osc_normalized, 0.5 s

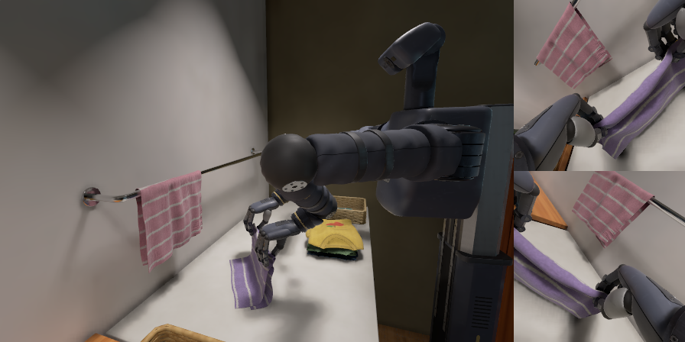R 531 -50 111, 27 11 -96, 86 41 29, 0, tips 15 44 122, 21 57 125, 4 56 125, -12 52 121, -27 55 109. L 453 137 116, 27 11 -96, -94 -16 -28, 0, tips 16 -40 125, 20 -54 126, 4 -49 125, -12 -45 121, -27 -48 109. Base. Camera 322 804 492, 22 -96 -18, -98 -22 -3

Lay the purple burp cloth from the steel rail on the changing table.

[-0.239, -0.102, -0.226, 0.019, -0.049, -0.003, 1.00, 0.000, 0.000, 0.000, 0.000, 0.000, 0.000, 0.000, 0.000, 0.000, 0.000, 0.000, 0.000, 0.000, 0.000, 0.000, -0.240, -0.101, -0.225, 0.018, -0.052, 0.000, 1.00, 0.000, 0.000, 0.000, 0.000, 0.000, 0.000, 0.000, 0.000, 0.000, 0.000, 0.000, 0.000, 0.000, 0.000, 0.000, 0.000, 0.000, 0.000]
